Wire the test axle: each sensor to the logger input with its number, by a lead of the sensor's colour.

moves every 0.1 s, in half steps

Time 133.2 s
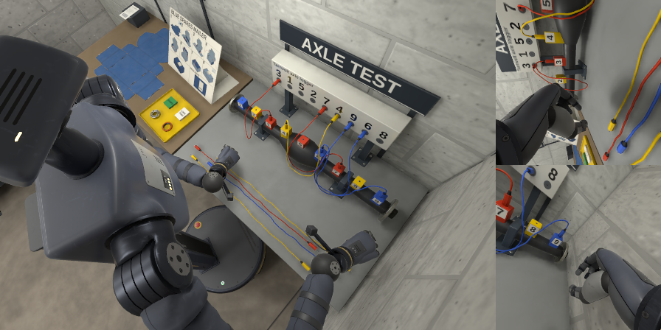C565 R559720272532594509582468547012t515528624i515566625m507544574r490540566l478540559e486654191 L442737366456567559420501440011t515472624i516434626m506457574r490460566l478461559e371695356

R484532480465488488500 L458560516499480502500
R484534483465490488500 L475550509
R488532484467490489500 L489540503500496500500
R488532484466490491500e506510510 L499522502
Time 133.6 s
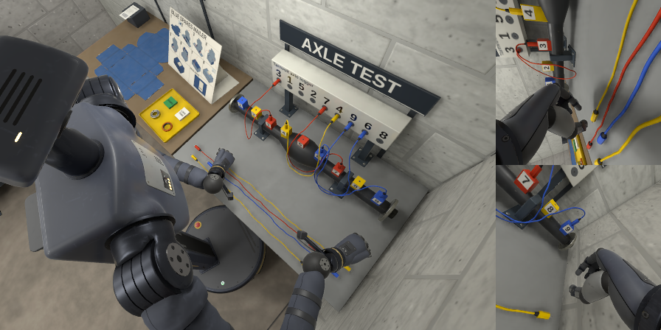C565 R557727267540591488575474560012t515528624i515566625m507544574r490540566l478540559e486656192 L435748368450567555426500433011t515472624i516434626m506457574r490460566l478461559e369694354

R488534484464490490500e505512512 L502508501
R486536484465490488500e500518513
R486536484465490488500
R487538482465492488500
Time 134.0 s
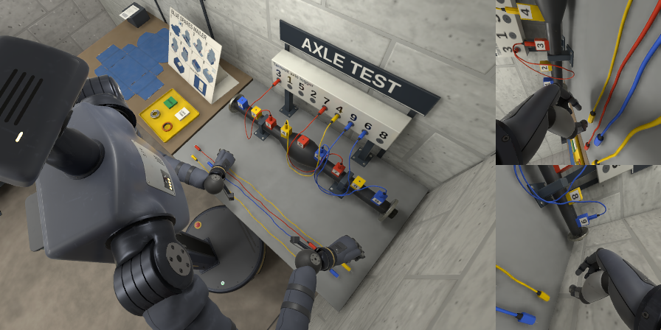C565 R554734263549582469569486571012t515528624i515566625m507544574r490540566l478540559e486659195 L435749368450567555426500433011t515472624i516434626m506457574r490460566l478461559e369695354

R487542482467492489500
R488544484471492491500
R489544487474492493500
R491542491482494495500
